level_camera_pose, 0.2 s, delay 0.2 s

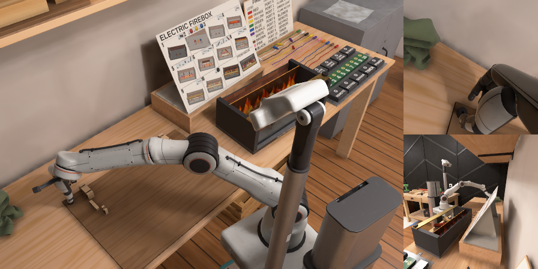R -503 1142 906, 0 100 -1, -57 1 82, 21, tips 22 37 176, 22 97 178, 9 62 105, -14 57 93, -30 55 84. Base. Camera 1199, 0 68 73, 100 0 0
R374786476500600499443501582021t500500500i500500500m500500500r500500500l500500500 B500500500

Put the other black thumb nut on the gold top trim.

R375789475500600499442501581006t500505500i500496500m500501500r500501500l500500501
